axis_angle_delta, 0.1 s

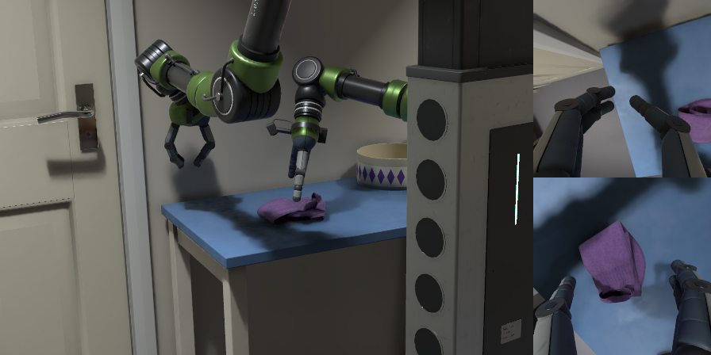R 438 -1 76, 17 10 -98, 83 -55 8, 126, tips 0 -75 146, 12 74 146, -12 74 147. L 607 177 126, 20 -2 -98, -47 -88 -8, 20, tips 0 19 146, 12 -18 147, -12 -18 147. Camera -1026 970 528, 83 -51 -24, -53 -85 -3

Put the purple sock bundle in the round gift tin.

right position: 0.2 1.1 -3.5; rotation: -0.54 0.74 0.41 8.6; thumb: 0.0 0.0 0.0; index: 0.0 0.0 0.0; middle: 0.0 0.0 0.0
left position: 0.0 0.0 0.0; rotation: -0.65 0.75 -0.09 0.1; gripper: 2.0; thumb: 0.0 0.0 0.0; index: 0.0 0.0 0.1; middle: 0.0 -0.1 0.0
